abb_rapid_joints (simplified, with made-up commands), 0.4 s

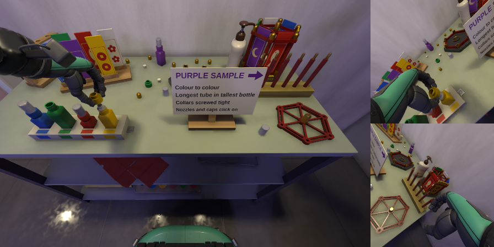R joints 79 65 -22 64 82 -98 -37, 539 -526 1050, -1 0 -100, 87 49 0, 38, tips 15 20 124, 23 73 125, 6 73 125, -10 40 66, -21 39 60. L joints 75 80 -52 133 69 -74 43, 468 239 950, 1 0 -100, -99 16 -1, 21, tips 15 -29 124, 24 -65 125, 7 -66 125, -10 -43 56, -22 -42 51. Torso joints 182. Base. Head 0 40. Camera 171 0 1219, 61 0 -79, 0 -100 0
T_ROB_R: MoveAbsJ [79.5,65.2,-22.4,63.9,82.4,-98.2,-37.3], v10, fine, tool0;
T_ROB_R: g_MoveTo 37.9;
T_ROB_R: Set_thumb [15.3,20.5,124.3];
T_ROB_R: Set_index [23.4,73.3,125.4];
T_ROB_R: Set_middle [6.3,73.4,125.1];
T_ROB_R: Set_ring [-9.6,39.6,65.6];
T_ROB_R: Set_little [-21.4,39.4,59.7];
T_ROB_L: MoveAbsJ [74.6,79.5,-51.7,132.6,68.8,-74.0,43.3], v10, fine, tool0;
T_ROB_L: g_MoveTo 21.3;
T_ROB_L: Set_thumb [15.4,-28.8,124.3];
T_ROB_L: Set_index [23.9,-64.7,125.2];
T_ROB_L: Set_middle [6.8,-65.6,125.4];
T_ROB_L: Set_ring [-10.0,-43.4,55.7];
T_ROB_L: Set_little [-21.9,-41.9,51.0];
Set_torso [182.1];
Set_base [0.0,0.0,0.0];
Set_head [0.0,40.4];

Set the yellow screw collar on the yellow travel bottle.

T_ROB_R: g_MoveTo 38.2;
T_ROB_R: Set_thumb [15.3,20.1,123.9];
T_ROB_R: Set_index [23.5,73.6,125.1];
T_ROB_R: Set_middle [6.1,73.0,125.0];
T_ROB_R: Set_ring [-9.7,39.5,65.7];
T_ROB_R: Set_little [-21.1,39.5,59.0];
T_ROB_L: MoveAbsJ [73.2,80.0,-52.4,132.9,67.3,-72.4,43.7], v30, fine, tool0;
T_ROB_L: g_MoveTo 6.8;
T_ROB_L: Set_thumb [18.1,-51.9,116.2];
T_ROB_L: Set_index [21.9,-52.9,121.5];
T_ROB_L: Set_middle [6.1,-54.2,120.6];
T_ROB_L: Set_ring [-10.1,-43.7,55.5];
T_ROB_L: Set_little [-21.5,-41.9,51.0];
